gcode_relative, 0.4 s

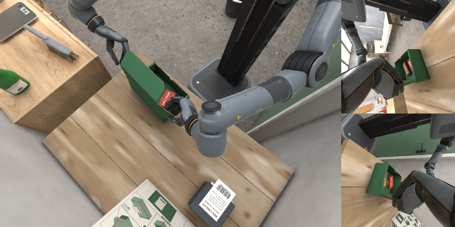R 664 -152 167, 42 56 -72, -82 56 -5, 1, tips 17 32 123, 23 46 123, 6 52 124, -13 56 120. L 656 156 167, 45 -53 -72, 79 61 5, 1, tips 17 -34 123, 24 -48 122, 6 -54 124, -14 -60 120. Base. Camera 783 318 754, -20 -27 -94, -76 65 -2

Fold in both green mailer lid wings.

T1 G91 G1 X-6.1 Y4.1 Z-1.0 A0.0 B0.0 C0.0 S0.0
T2 G91 G1 X-5.9 Y-4.3 Z-0.2 A0.0 B0.0 C0.0 S0.0
